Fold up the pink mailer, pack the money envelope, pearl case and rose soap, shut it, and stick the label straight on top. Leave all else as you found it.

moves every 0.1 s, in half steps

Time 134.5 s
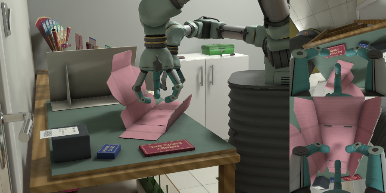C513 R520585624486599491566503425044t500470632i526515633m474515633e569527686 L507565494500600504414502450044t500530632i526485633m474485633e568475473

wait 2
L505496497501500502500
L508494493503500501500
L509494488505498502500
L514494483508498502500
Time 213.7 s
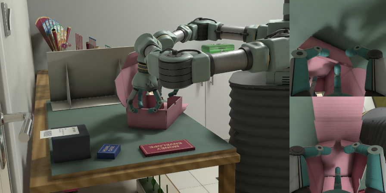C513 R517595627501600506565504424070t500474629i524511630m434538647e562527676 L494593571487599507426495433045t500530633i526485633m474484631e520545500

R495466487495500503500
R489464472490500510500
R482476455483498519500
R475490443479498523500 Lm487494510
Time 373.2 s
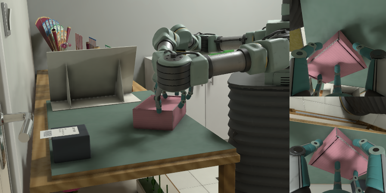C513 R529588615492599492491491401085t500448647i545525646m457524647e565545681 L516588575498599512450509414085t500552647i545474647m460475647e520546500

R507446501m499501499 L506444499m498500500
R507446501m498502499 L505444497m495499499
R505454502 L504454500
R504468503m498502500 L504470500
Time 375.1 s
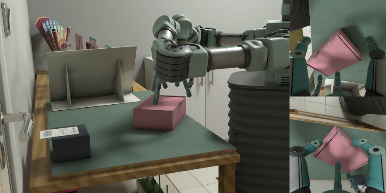C513 R530579615492599492490491401088t500448647i545525646m455526647e565538680 L517579575498599511450509414142t500583647i571459647m429459646e520539501

L487494484498522501500t500487500i490506500m510506500
L473492467497544504500i490506500m510506500
L461488453496562505500t500490500i491506500m510506500
L455488447495570507500t500494500i491506500m510506500
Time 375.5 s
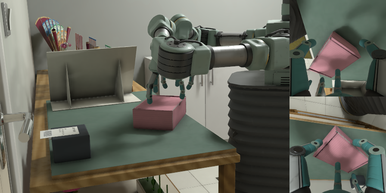C513 R530579615492599492490491401088t500448647i545525646m455526647e565538680 L512578569499599510431507428119t500568647i559466647m442466647e521537497

L454486445492572507500t500495500i490505500m510506500
L454486445493572508500t500495500i490505500m510506500
L454486445492572507500t500494500i490505500m510506500
L454486445494572506500t500492500i490506500m510506500
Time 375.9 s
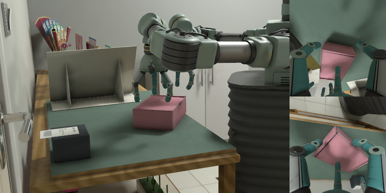C513 R530579615492599492490491401088t500448647i545525646m455526647e565538680 L504576560499600507408501462096t500561647i547473647m454474647e524531491

L455486447494574506500t500492500i490506500m510506499
L454486445494574506500t500491500i490506496m510506494
L454486445493574504500t500491499i490506491m510506490
L452486446493574504500t500491500i490506488m511506488
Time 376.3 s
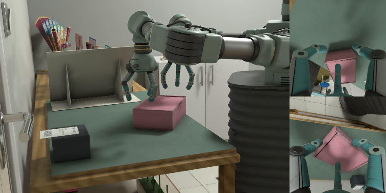C513 R530579615492599492490491401088t500448647i545525646m455526647e565538680 L496574551499600504400499502067t500549646i533481641m468482639e527526486

L453486448493574504500t500489495i491505490m504502494
L455486447493574504500t500488491i496502494m504502495
L455486447493574504500t500488489i498502498m502501498
L454486445494572501500t500490493i499501498
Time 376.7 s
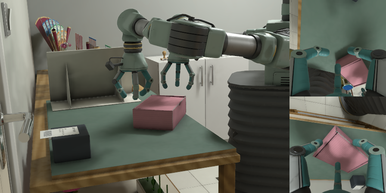C513 R530579615492599492490491401088t500448647i545525646m455526647e565538680 L488572542498600501410498543048t500534637i527485633m473484633e529522484

L454486445494572501500t500492500i491505496m509505496
L454486445493572499500t500502502i499500500m501500500
L455488447493574499500t500501496
L455486447493574499500t500500496i502499501m498499501
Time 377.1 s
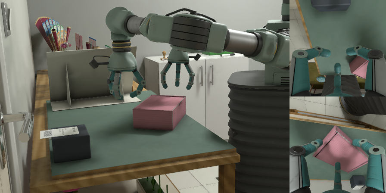C513 R530579615492599492490491401088t500448647i545525646m455526647e565538680 L480571533499600498434500575043t500532635i525486632m475485632e530518483

L455486447493574499500t500495497i494504497m506504497
L455486447493574499500t500499499i501499500m499500500
L455486447493574499500
L456486449493572499500
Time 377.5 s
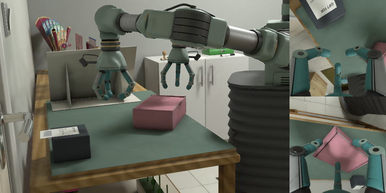C513 R530579615492599492490491401088t500448647i545525646m455526647e565538680 L472569524498600495471504596042t500530633i525485632m475486632e530515484

L468488463496552500500
L484492479496530500500
L496496493498512501500
hold
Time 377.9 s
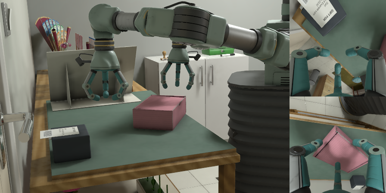C513 R530579615492599492490491401088t500448647i545525646m455526647e565538680 L468568520497600494489506599044t500530633i526485632m474485632e530514485

hold
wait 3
L505496502
hold
L504494503
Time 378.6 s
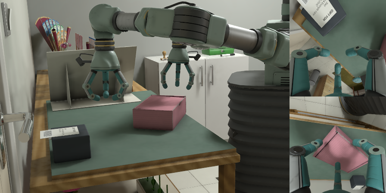C513 R530579615492599492490491401088t500448647i545525646m455526647e565538680 L469568520497600494489506599044t500530633i526485632m474485632e530514485

hold
hold
hold
hold
B495505495
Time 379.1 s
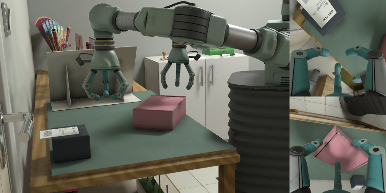C513 R530579615492599492490491401088t500448647i545525646m455526647e565538680 L468568520497600494489506599044t500530633i526485632m474485632e530514485

B486515486
R505496497500500500500 B476527475
B468536467
L508498489 B462543462
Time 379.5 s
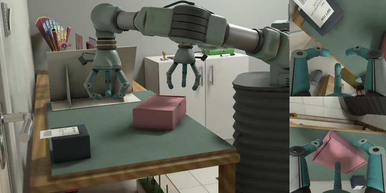C513 R538579610491599492484491402088t500448647i545525646m455526647e576538673 L470568520496600494495506600044t500530633i526485632m474485632e530514480

B460546459
B461545459
B464540462
B470533469
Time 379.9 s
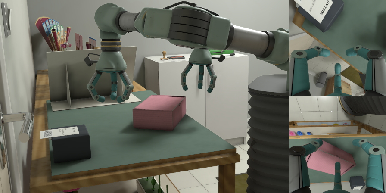C513 R551578597491599494473491404088t500448647i545525646m455526647e597538656 L474569515496600495506505600044t500530633i526485632m474485632e528514470

B479522479
B490511490
B493507493
B488515487
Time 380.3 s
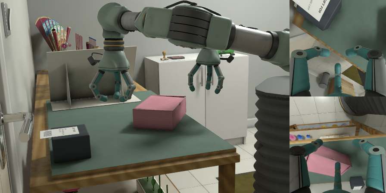C513 R556579593490599494469491405088t500448647i545525646m455526647e604538650 L475568514496600495510506599044t500530633i526485632m474485632e527514467

B477528475
B469538467
B465543464
B467541466
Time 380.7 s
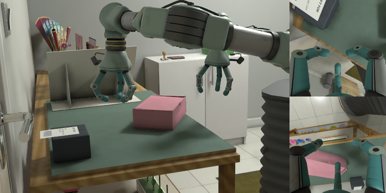C513 R564578583490599495461491408088t500448647i545525646m455526647e616538635 L477568511495600495519506598044t500530633i526485632m474485632e525514458

B473534471
B483521481
R502504515 B493510491
B495511491
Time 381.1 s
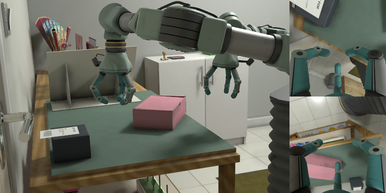C513 R568579575490599496456491411088t500448647i545525646m455526647e625538625 L477569508495600496525505597044t500530633i526485632m474485632e522514455

B490523482
B483539470
B479548464
B477551463
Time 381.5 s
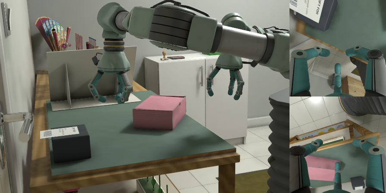C513 R570579568489599496449491414088t500448647i545525646m455526647e629538612 L475568508494600496532506595044t500530633i526485632m474485632e515514449

B479545468
B485533475
B493517486
B498509492
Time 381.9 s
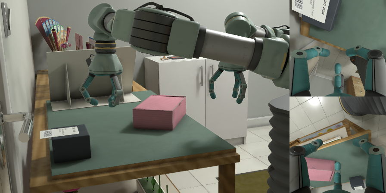C513 R570578557489599497443492418088t500448647i545525646m455526647e634538598 L470569504495600497539505592044t500530633i526485632m474485632e507514445

B497516489
R503496496 B494531478
B492545470
B491552466
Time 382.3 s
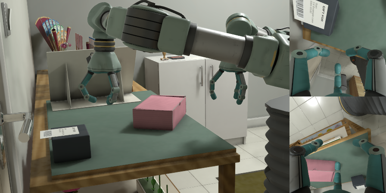C513 R570579554488599497439490421088t500448647i545525646m455526647e633538590 L467568507494600496544506590044t500530633i526485632m474485632e499514443

B491552466
B492544470
B495531478
L512492509 B498515489
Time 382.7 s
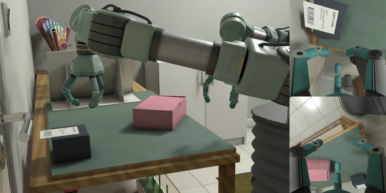C513 R563579544489599499432492427088t500448647i545525646m455526647e632538575 L457569505494600497551505586044t500530633i526485632m474485632e485514441

B500509493
B501517488
B502533477
B504545469
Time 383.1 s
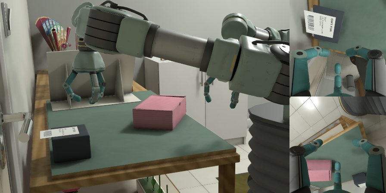C513 R563579544488599498430490430088t500448647i545525646m455526647e630538571 L456567510493600497554507584044t500530633i526485632m474485632e479514443

B504551466
B504550467
B503542471
B502529479
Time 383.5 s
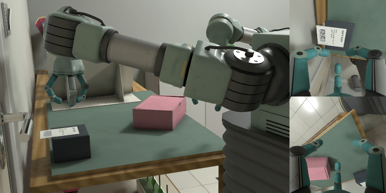C513 R551579538489599500423492436088t500448647i545525646m455526647e623538560 L441569514494600498562505578044t500530633i526485632m474485632e461514446

B501513490
hold
hold
hold
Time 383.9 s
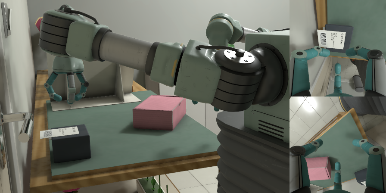C513 R552579538488599500422491438088t500448647i545525646m455526647e623538559 L441568516493600498563506577044t500530633i526485632m474485632e458513448

hold
hold
hold
hold
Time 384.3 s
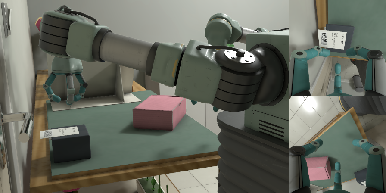C513 R551579538489599500422491438088t500448647i545525646m455526647e622538559 L440569516494600498563505577044t500530633i526485632m474485632e458514447

hold
hold
hold
hold
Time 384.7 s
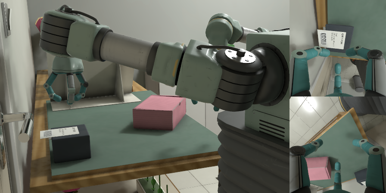C513 R551579538489599500422491438088t500448647i545525646m455526647e622538559 L441568516493600498563506577044t500530633i526485632m474485632e458514447

L485514494
L471532489
L455548484
L451552481
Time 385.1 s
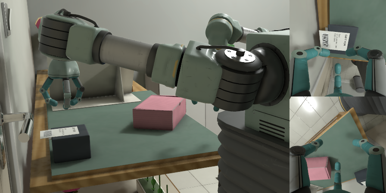C513 R551579538489599500422491438088t500448647i545525646m455526647e622538559 L436573515494600498563506577044t500530633i526485632m474485632e457516447

L449552482
L449550482
L446546482
L446540482501498502500
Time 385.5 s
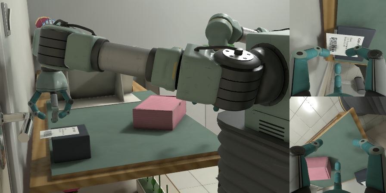C513 R551579538489599500422491438088t500448647i545525646m455526647e622538559 L427582512494600498563506577044t500530633i526485632m474485632e456521447

L460524485
hold
L496500497
hold
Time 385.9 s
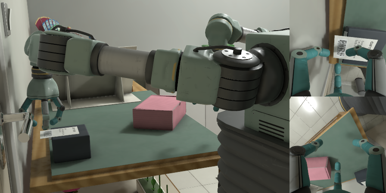C513 R551579538489599500422491438088t500448647i545525646m455526647e623538559 L422585510493600498563505578044t500530633i526485632m474485632e456524447

hold
Li495504503
hold
Li494504502
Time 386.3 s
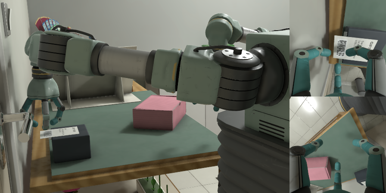C513 R551579538489599500422491438088t500448647i545525646m455526647e623538559 L422585511493600498563506578041t500530633i523487635m474485632e456524447

Li494503502
Li494503502
Li494503502
Li496503502
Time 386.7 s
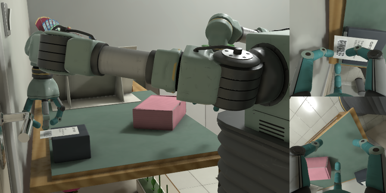C513 R551579538489599500422491438088t500448647i545525646m455526647e622538559 L422585511493600498563506578036t500530633i516491637m474485632e456524447

Li498501503
Li501500503
Li502499503
Li503498504
Li503498503
Li503498503
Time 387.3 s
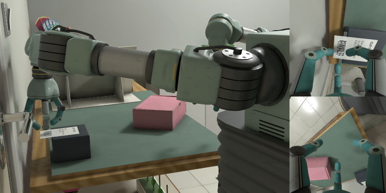C513 R551579538489599500422491438088t500448647i545525646m455526647e622538559 L422585511493600498563506578038t500530633i518490644m474485632e456524447

Li504498503
L501502497i503498503
L495512496501500497500
L493522495
L493528495500500496500
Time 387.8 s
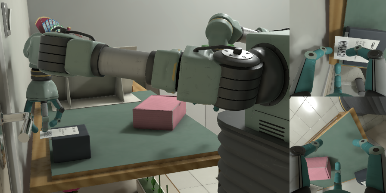C513 R551579538489599500422491438088t500448647i545525646m455526647e622538559 L421587510494600498563505578040t500530633i522488647m474485632e456525447

L499526498501500497500
L504518500501500497500
L510508501501498497500
L513500502502492499500
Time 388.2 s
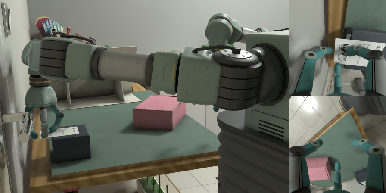C513 R551579538489599500422491438088t500448647i545525646m455526647e622538559 L421591510496600499562504578040t500530633i522488647m474485632e455527448

L515494506502482499500
L516488507502472499500
L515482510502462499500
L513480511501458502500
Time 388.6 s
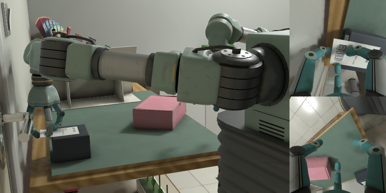C513 R551579538489599500422491438088t500448647i545525646m455526647e623538559 L423590512497600499552502586041t500530633i522487647m474485632e456527448

L513482511501454502500
L512484509501454502500
L509486509503462501500
hold
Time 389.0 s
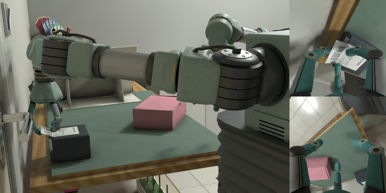C513 R551579538489599500422491438088t500448647i545525646m455526647e623538559 L424588513497600499528502596041t500530633i522487647m474485632e456526450

L505494502500490500500
hold
hold
hold
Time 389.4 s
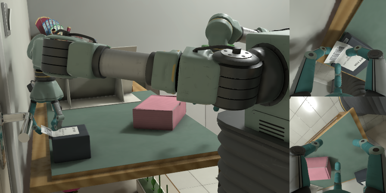C513 R551579538489599500422491438088t500448647i545525646m455526647e622538559 L425588514497600499524502597041t500530633i522487647m474485632e456526450

Lt500492501i492504500m506503503
Lt500493506i493504500
Lt500493506i492505500
Lt500491504i491506498m506503502
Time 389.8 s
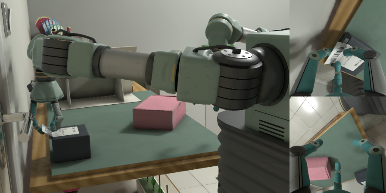C513 R551579538489599500422491438088t500448647i545525646m455526647e622538559 L425588514497600499524502597027t500523638i515491647m479488635e456526450

Lt500488501i490506497m506504502
Lt500488500i490506496m506504502
Lt500493504i491505496m506504501
Lt500495504i489507494m506503501
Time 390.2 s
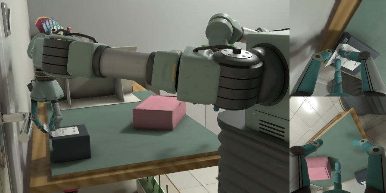C513 R551579538489599500422491438088t500448647i545525646m455526647e623538559 L425587514497600499525502597010t500512641i509494646m486492638e456526450

Lt500494503m506503501
Lt500493502m506503501
Lt500493502m506504501
Lt500492501m506504500
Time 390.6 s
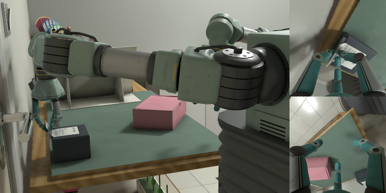C513 R552579538488599500422491438088t500448647i545525646m455526647e622538559 L426586515497600500525501597002t500509646i508494647m493496639e456526450

Lt500491499m506504500
hold
L494500494
L500484496t500494494m506503500
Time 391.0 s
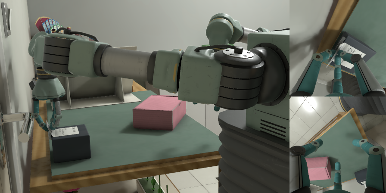C513 R552579538488599500422491438088t500448647i545525646m455526647e622538559 L426586515498600500525501597000t500508648i509493647m495497641e456526450

L507468496t500496494
L516454500499498503500t500496494m507502499
L524446503t500492493m509500499
L533446507t500492496m505499500
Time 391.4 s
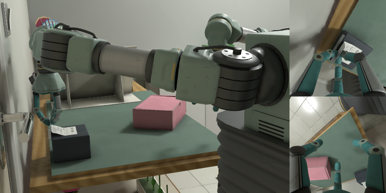C513 R551579538489599500422491438088t500448647i545525646m455526647e622538559 L427581515497600499524502597000t500510646i507496646m496500643e457522450

L536448508t500492497m503499500
L534450508m502499499
L529450507t500492497
L523448505
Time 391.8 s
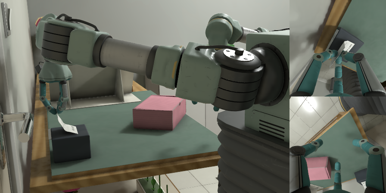C513 R551579538489599500422491438088t500448647i545525646m455526647e622538559 L432573516497600499524502597000t500510647i507496646m495500643e458518450

L520444503
L517442502
L514450501
hold
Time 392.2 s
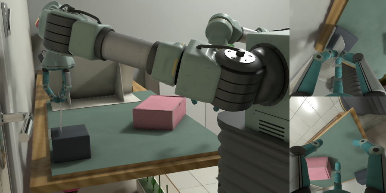C513 R551579538489599500422491438088t500448647i545525646m455526647e622538559 L435564517497600499524502597000t500509647i507496646m495499643e459513450

L506484499
hold
hold
hold
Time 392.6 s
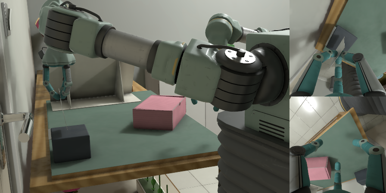C513 R551579538489599500422491438088t500448647i545525646m455526647e622538559 L435563517497600499524502597000t500509647i507496646m495499643e460512451

hold
hold
hold
B500497502
